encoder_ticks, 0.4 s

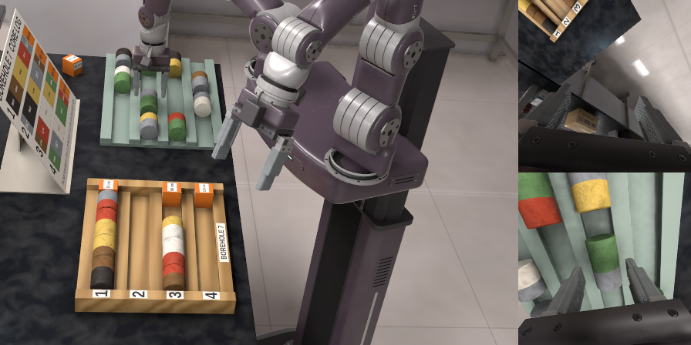R joints 66 61 -4 109 0 14 44, 218 -547 923, 0 0 -100, 94 -33 0, 61. L joints 19 -7 -2 125 0 41 0, 378 297 1294, 37 13 -92, -32 95 0, 94. Torso joints 845. Base. Camera 922 1259 2080, -42 -70 -58, -89 43 13
2801,2744,2001,3288,2044,2207,2544,61,2264,1968,2025,3471,2049,2512,2047,94,845,0,0,2048

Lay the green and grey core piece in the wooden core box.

2800,2801,2016,3246,2042,2175,2547,61,2265,1969,2026,3471,2050,2512,2044,94,845,0,0,2048
